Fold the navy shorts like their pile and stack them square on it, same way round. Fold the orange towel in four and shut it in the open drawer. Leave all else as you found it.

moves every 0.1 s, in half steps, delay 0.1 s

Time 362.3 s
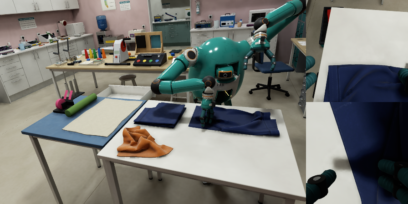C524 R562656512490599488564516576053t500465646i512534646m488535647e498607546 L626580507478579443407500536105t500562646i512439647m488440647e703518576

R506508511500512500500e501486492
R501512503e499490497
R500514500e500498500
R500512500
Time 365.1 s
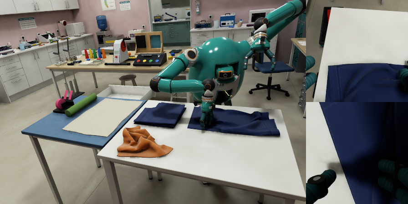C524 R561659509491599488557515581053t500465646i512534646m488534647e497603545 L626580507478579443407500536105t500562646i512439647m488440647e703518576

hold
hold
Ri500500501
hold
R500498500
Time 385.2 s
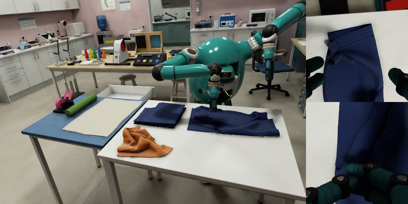C524 R573635507499600498513502599000t500501634i512495638m488495638e504583536 L645599516497597474456475414085t500551646i512449647m488450647e706522573

R527486477500480500500t500470509 L507518503508472508500
R516494487500488500500m500530510 L506510502t500500499
R503498497t500485503i500518503m500517503 L502504501502496501500
Rt500497501i500506500
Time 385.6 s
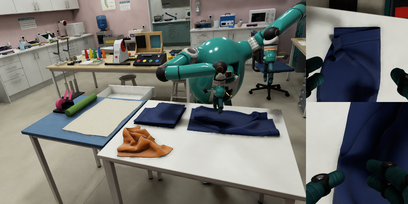C524 R577634504499600498504502600031t500474643i512522648m488522648e508583533 L646602516496597477468477408086t500552646i512449646m488450647e706523572

Rm500502500
Rt500502501i500499500
Rm500499500
R501500498t500496500i500500499m500500499 Lt500499500i500501500
R512496492500492500500t500500501 L502506501504490502500
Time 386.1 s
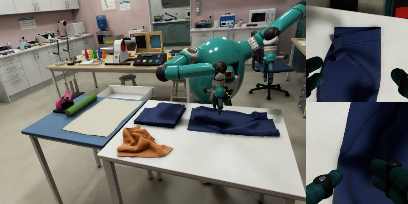C524 R577633504499600498504502600035t500473645i512525648m488526648e508583533 L646602516496597477468477408086t500552645i512449646m488450647e706523572

R526490481500482500500t500499500i500502499m500502499 L506516502507476505500t500498501i500502501m500502500e493498497
R534490478502478501500 L507524503510468507500t500496501i500504501e493500495
R536492478503476499500t500498500i500503500m500503500 L506524502509468508500t500499500i500502500m500501500e496504494
R535494480501476498500m500502500 L504526502509468508500t500496500i500504500m500503500
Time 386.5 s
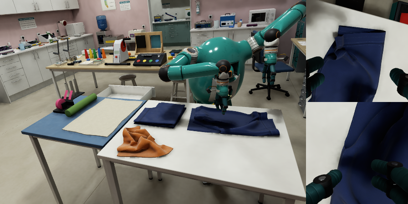C524 R582632500499600499491501600037t500472645i512526647m488527647e515584529 L647606517496598482487482403081t500550646i512452647m488451647e705524571

R534494482500476500500i500502500 L502524501510468507500t500501500i500501500m500501500
R536498483500474500500m500501500 L502524501509466504500t500498500i500503500m500503500
R535502485500472500500t500498501i500502500m500502500 L500526500507466503500t500490500i500509500m500508500
R537502485500472500500 L500528500506466502500t500499500i500501500m500501500
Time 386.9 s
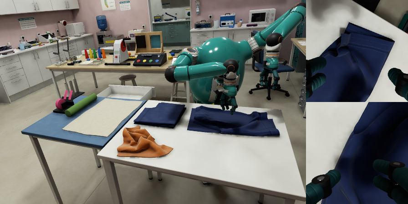C524 R590631496500600500471500596041t500470645i512528647m488528647e523584525 L647611517496599488513488401078t500548646i512454647m488453647e703525568

R539504486500472500500t500498500i500502500m500502500 L501528498504466502500t500492500i500506500m500506500
R541506485500470500500 L501528498504466502500t500502500i500497500m500499500
R543508486500470500500t500498500i500502500m500502500 L500530500504466502500i500499500m500501500e496516483
R543508486500470500500i500502500 L500532500506466502500t500502500e498522480
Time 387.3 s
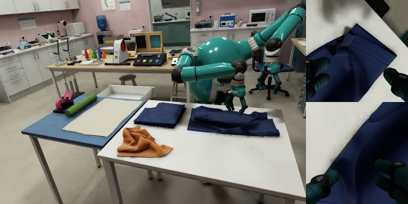C524 R599632493499600501451499587045t500468645i512530647m488530647e533585522 L647618517498599490538492408068t500543646i512458647m488457647e701527565

R546510485500472500500t500498500i500502500m500502500 L501532498506466502500i500501500
R548512486500472500500i500502500m500502500 L499532497504466502500t500499500i500501500m500501500
R547514488498470499500t500498500i500502500m500502500 L498534499504466502500t500498500i500502500m500502500
R547514488498470499500i500502500m500502500 L499534497504466502500t500496500i500503500m500503500
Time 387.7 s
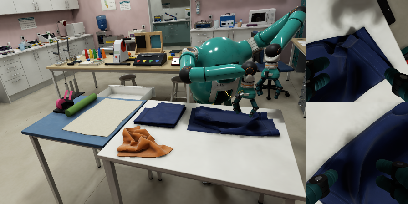C524 R609634490498600501432498574049t500466646i512532647m488532647e543585520 L647625517498600493561496421070t500544646i512458647m488457647e698529562

R549518487500470500500t500498500i500502500m500502500 L499536497506466502500t500499500i500502500m500501500
R554518486501472498500t500498500i500502500m500502500 L499536497506466502500t500495499i500504499m500504499
R555520489501472498500t500498500i500502500m500502500 L501538498504464502500t500499500i500501500m500502500
R555522489500470500500t500498500i500502500m500503500 L499538497504466502500t500496500i500503500m500503500
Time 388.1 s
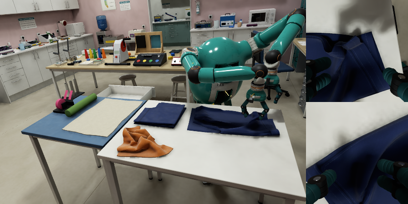C524 R620638488498600501418498557053t500464646i512534647m488534647e556587520 L647633517498600497580499439063t500540646i512461646m488460646e695532558

R555522489498470499500t500498500i500502500 L498538495506466501500t500499500i500501500
R552522490498472499500t500498500i500502500 L498536495504468502500i500501500m500501500
R550524491500474500500t500498500i500502500m500502500 L499534497504470502500
R543520492500480500500i500502500 L499528497504476502500
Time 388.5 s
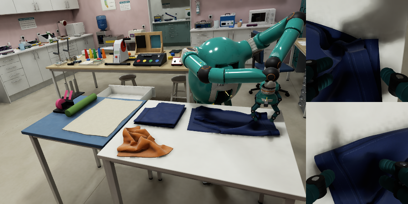C524 R632643486498600501407497537057t500462646i512536647m488536647e569588521 L647641516498600499592502461060t500539646i512462646m488462647e692535554

R531514494498484499500 L499522497502482501500
R517508496498490499500 L499512497500490500500
L500504500500496500500
hold
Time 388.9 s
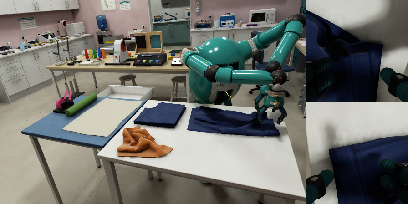C524 R638646485497600501404497527059t500462646i512537647m488537647e575588523 L647645515498600501596502473060t500539646i512462646m488462647e690537553

L500500500
hold
R500506500 L500506500
R500514500 L500514500
R502522501 L499522497
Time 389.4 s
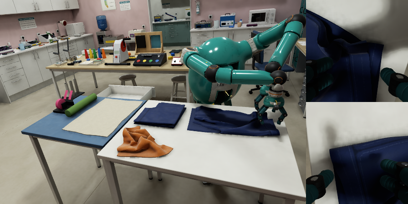C524 R638647485498600500404498527059t500461646i512537647m488537647e575589523 L647646515498600501596503473060t500539646i512462646m488462647e690538552

R500526500 L499528497e506526487
R500532500 L499534497e506530485
R500534500 L500536496
R499532502 L497534497
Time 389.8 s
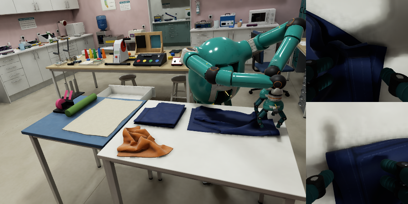C524 R638653485498600501404498527059t500461646i512537647m488537647e575592524 L646652515498600501596503473060t500539646i512462646m488462647e690543549

R499532502 L497532497
R500526500 L499526497
R500520500 L500520500
R500510500 L500512500
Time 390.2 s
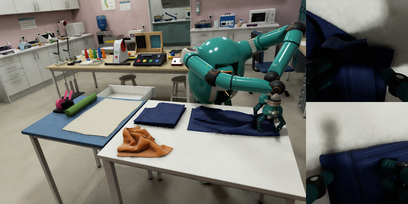C524 R638659485498600501404497527059t500461646i512537647m488537647e576595524 L646659514497600501596503473060t500539646i512462646m488462647e689547547

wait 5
Li500501501
hold
hold
L500502500
R500502500 L500504500
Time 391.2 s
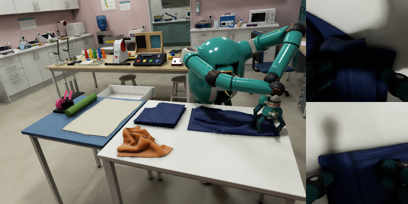C524 R638660485498600500404497527059t500461646i512537647m488537647e576595524 L646660514497600501596503473059t500539646i512463647m488462647e688548547

R500506500i500501500 L500506500
R500508500 Li500499499
R500508500 L500504500
L500506500
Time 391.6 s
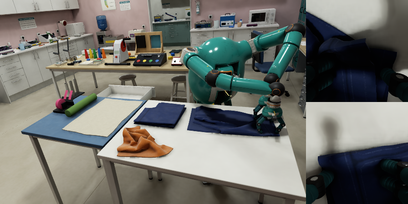C524 R638661485497600500404497527059t500461646i512538646m488537647e576595524 L646660514497600501596503473059t500539646i512463646m488462647e688548547

R500506500
L501504498
Rt500505500i500495500m500495500 L498504499t500495500i500504501m500505500
R497508501
R496508500t500505500 L496504500t500495500i500505501m500505500
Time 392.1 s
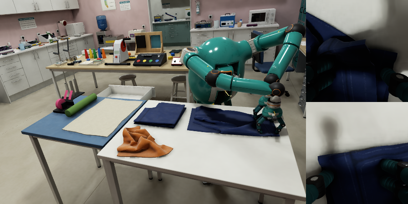C524 R638661485497600500404497527056t500463646i512537646m488536647e576595524 L646661514497600501596503473056t500537646i512464646m488464647e688548546

R495506502501502498500t500505500i500495500m500495500 L496506500t500495500i500505500m500505500
R495506502t500505500m500495500 L496506500t500495500i500505500m500505500
R496508500t500505500i500495500m500495500 L496504500t500495500i500505500m500505500
R496508500t500505500m500495500 L496504500t500495500m500505500
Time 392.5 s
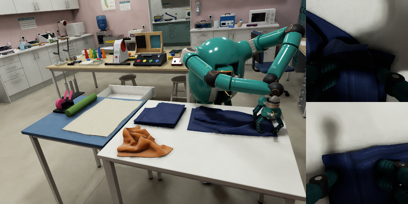C524 R636661485497600501404497528047t500468646i512533646m488532646e574596524 L645661515497600501596503473046t500532646i512469646m488469647e687548546

R495508502t500505500i500496501 L496506500t500494500i500504501m500505500
R495508502t500505500i500496501m500495500 L496506500i500504501m500505500
R495508502t500506500i500496501 L496504500t500494500i500504501m500505500
R495508502t500506500i500495500m500495500 L495506502t500494500i500504501m500505500
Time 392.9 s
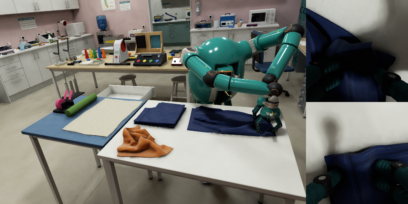C524 R635661486498600501404497528039t500473646i512529646m488528646e573596523 L644661515497600501596503473037t500528646i512474646m488474647e686548546

R495508502t500506499i500495500 L495506502t500494499i500504500m500505500
R495508502t500506499i500495500m500496500 L496504500t500494499i500504500m500505500
R495508502t500506499m500496500 L496506500t500494499i500504500m500505500
R495508502t500505500i500496500m500496500 L496506500t500495500i500504501m500505500
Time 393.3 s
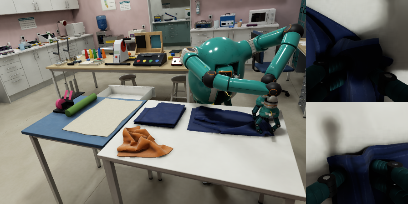C524 R634661486498600501404497528028t500479645i512524646m488524646e571596523 L642661515497600501596503473027t500522646i512478646m488479647e685548546

R495508502t500504500i500496500m500496500 L496504500t500495500m500505500
R496508500t500504500i500496500m500496500 L496506500t500495500i500503501m500505500
R496508500t500505500m500496501 L495506502t500494500i500504501m500505500
R493508501t500505500i500497501 Lt500494500i500504501m500505500
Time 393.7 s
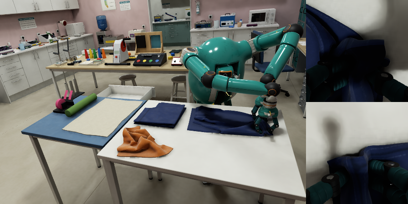C524 R633661486498600501404498528021t500483645i512521646m488520646e570596523 L641661515497600501596503473019t500519646i512483646m488483647e685548546

R493508501t500505500i500497501m500496501 L496506500t500496500i500504501m500506500
R493508501t500505500i500497501m500495500 L495508502t500499499i500505500m500506500
R493510501t500506499i500496500m500495500 L495508502i500506500m500507500
Rt500501499i500496500m500495500 L495506502i500505500m500507499
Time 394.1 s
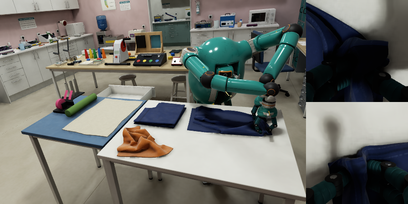C524 R632661487498600501404498528014t500486646i512517646m488516647e568596522 L640661516497600501596503473014t500519647i512487647m488488647e684548546

R496508500i500496500m500495500 Li500505500m500507499
Ri500496500m500495500 Li500505500m500507499
Ri500495500m500494500 Lt500497499i500505500m500507499
Rt500502499i500495500 Li500506500m500507499
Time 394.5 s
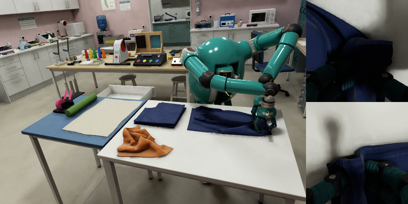C524 R632661487498600501404498528013t500484646i512515647m488513647e568596522 L640661516497600501596503473011t500520647i512491647m488493647e683548545

Ri500495500m500498499 Lt500493498i500503499m500504498
Rt500502499i500494499m500499499 Lt500479492i500513494m500513493
Rt500505498i500497498m500496498 Lt500468484i500521488m500522487
Rt500518492i500487494m500486494 Lt500465479i500525485m500525484
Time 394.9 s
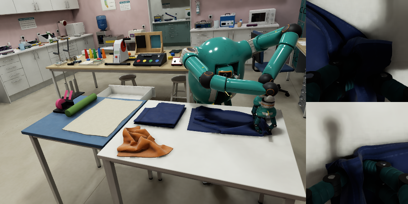C524 R632661487498600501404498528012t500483646i512513647m488512647e567596522 L639661516497600500596503473002t500515645i512495646m488497646e683548545

Rt500529484i500478489m500477489 Lt500468481m500525485
Rt500533480i500474487m500473486 Li500523487
Rt500530482m500475487
hold
R498504499 L502504501
R498496499 L502494501501500498500
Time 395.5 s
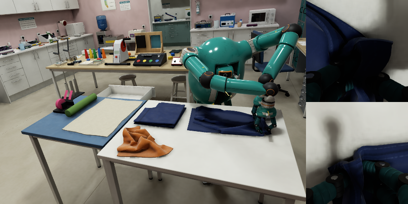C524 R632661487498600501404498528004t500488644i512510645m488508645e567596522 L639661516497600500596503473001t500514644i512496645m488497646e683548545

R496482500499500497500 L499480502500500496500
R491466500498498495500 L497466503499500493500
R488456502498498495500 L491456505499500493500
R488454503498500495500 L487452505499500493500
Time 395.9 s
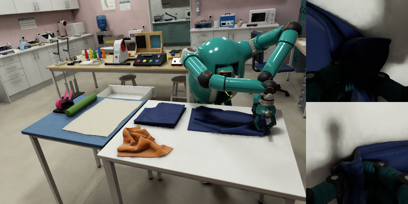C524 R631655487500600500404501527003t500488644i512509645m488508645e563593521 L639655516501600500596499473000t500514644i512496645m488498646e682543547

R485454504497500492500 L486454507499500493500
R481454505497500492500 L483454508499500493500
R476456505498500495500 L479456508498500495500
R473458506500500496500 L474458509498500495500
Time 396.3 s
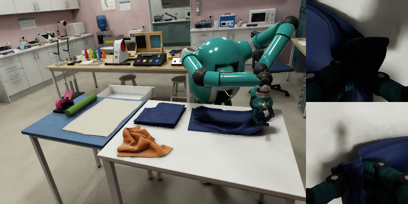C524 R627645488506600497404506526003t500488644i512509645m488508645e554589520 L636645517506600498596494473000t500514644i512496645m488498646e678536551

R471460507500500496500 L472458510498500495500
R466460509498502495500 L467460510499500493500
R461462509498502495500 L464464513
R461468509498500495500 L462466512498498495500i500522488
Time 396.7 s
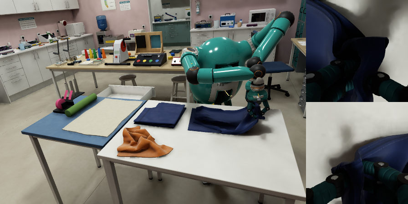C524 R621636490509599496404510527003t500488644i512509645m488508645e544586520 L629636519510599497596490472000t500514644i512496645m488498646e672530553

R464472508500500496500 L465470511
R468478508499500497500 L472478510499500497500
R478486506 L479488508499500497500
R488494502 L489494504
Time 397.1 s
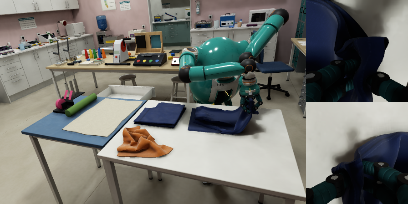C524 R614630492512599495404513526003t500488644i512509645m488508645e536584521 L622630521513599496595487473000t500514645i512496645m488498646e666528555

hold
hold
hold
B499498500
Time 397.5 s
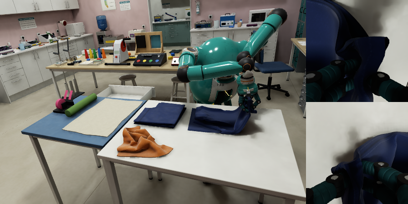C524 R613630492512599495404513526003t500488644i512509645m488508645e536584521 L621629521513599495595486473000t500514645i512496645m488498646e666528555

B497494500
B495488500
B492482500
B489477500
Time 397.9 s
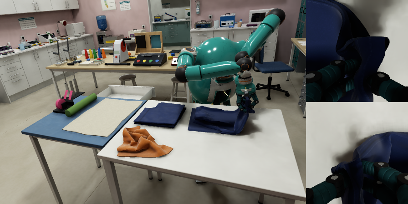C524 R608630493512599495404513526003t500488644i512509645m488508645e531584522 L616629522513599495595486473000t500514645i512496645m488498646e661528557

B487472500
B486469500
B486467500
B485466500
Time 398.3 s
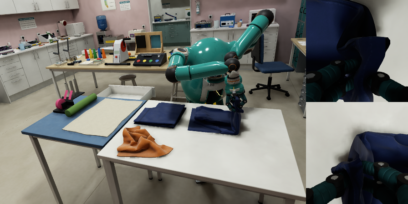C524 R594630497512599495404513526003t500488644i512509645m488508645e517584526 L602629526513599495595486473000t500514645i512496645m488498646e647528560

B484465500
B484465500
B485467500
B486469500
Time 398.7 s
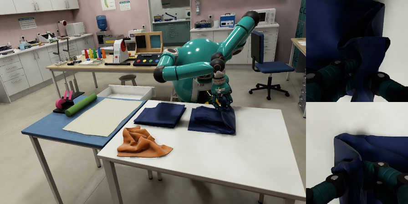C524 R577630502512599495404513526003t500488644i512509645m488508645e501584531 L586629531513599495595486473000t500514645i512496645m488498646e631528565

B487472500
B489476500
B492481500
B494487500
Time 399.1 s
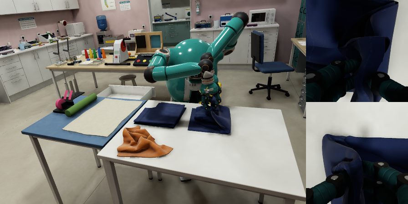C524 R566630505513599495404513526003t500488644i512509645m488508645e489584534 L574629534513599495595486473000t500514645i512496645m488498646e619528568

B496492500
hold
hold
hold
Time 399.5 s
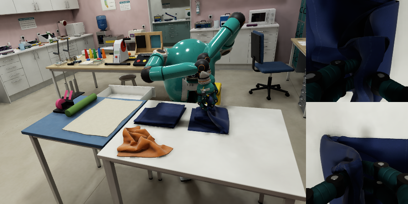C524 R564630506512599495404513526003t500488644i512509645m488508645e487584534 L572629535513599495595486473000t500514645i512496645m488498646e617528569

hold
hold
R500500500
R500500500 L500500500
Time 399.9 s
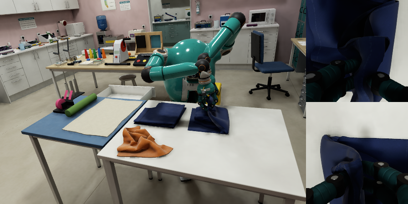C524 R564630506512599495404513526003t500488644i512509645m488508645e487584534 L572629535513599495595486473000t500514645i512496645m488498646e617528569

R495504502499500497500 L495504502499500497500
R488508503 L488510503
R478516506498500495500 L480516506498500495500
R472520510497502492500 L473520508497500492500
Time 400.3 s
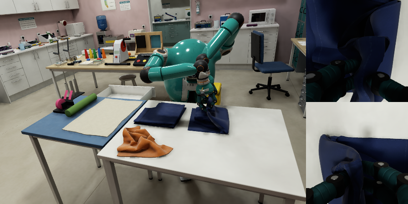C524 R561632506515599494405516526003t500488644i512509645m488508645e483585536 L570631535515599495595484473000t500514645i512496645m488498646e613529568

R468524512496502489500 L467524510496500489500
R467526512495500487500 L465526511494500489500
R464528513497500488500 L465528511494500489500
R464528513496500489500 L463530510495500491500
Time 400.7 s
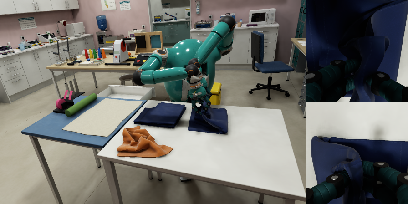C524 R554637509523597491407524526003t500488644i512509645m488508645e471589540 L562637537524597491593475474000t500514645i512497645m488498645e600532568

R464528513496500489500 L463530510495500491500
R464528513496502489500 L465528511496500489500
R467528512496502489500 L464528513496500489500
R467528512496500489500 L465530511495500491500
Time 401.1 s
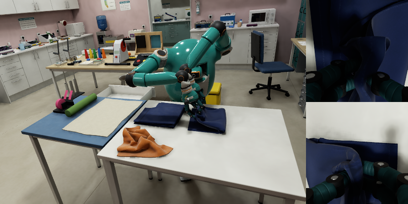C524 R547644512530594488409533526003t500488644i512509645m488508645e459593547 L554644540531594488591467475000t500514645i512497645m488498645e587538569

R465530511496500489500 L465530511495500491500
R465532511498500490500 L465530511495500491500
R467530510497500492500 L467530510497500492500
R470526509497500492500 L470528509497500492500
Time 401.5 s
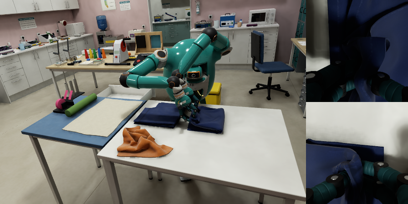C524 R539650514537592486411540524003t500488644i512509645m488508645e450595555 L547650542537592486589460476000t500514645i512497645m488498645e577546571

R473522506497500492500 L475524507496500494500
R481518505498500495500 L480518506498500495500
R488510502 L488510503
R496504500
